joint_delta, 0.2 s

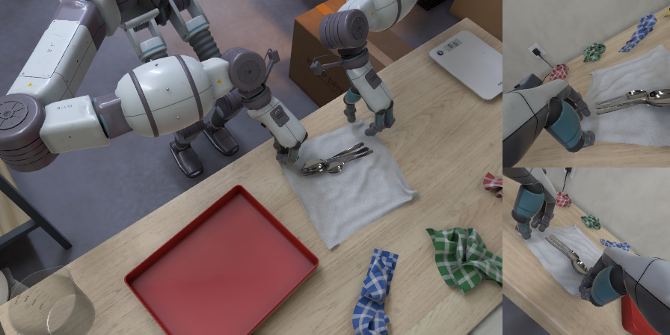R joints 131 50 -91 130 59 -78 74, 653 -81 892, 0 0 -100, 98 18 0, 0, tips 20 52 153, 31 61 154, 7 58 153. L joints 127 49 -88 125 55 -93 91, 697 135 888, 1 -1 -100, -96 -27 -1, 34, tips 21 -30 153, 30 -85 154, 5 -85 154. Torso joints 279. Base. Camera 1067 -472 1790, -41 29 -87, 58 81 0

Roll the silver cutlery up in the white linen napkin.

R500500500500500501500500t505534484i497477489m500491495 L494470502486504430587501t499500500i500499500m500500500 B500500500
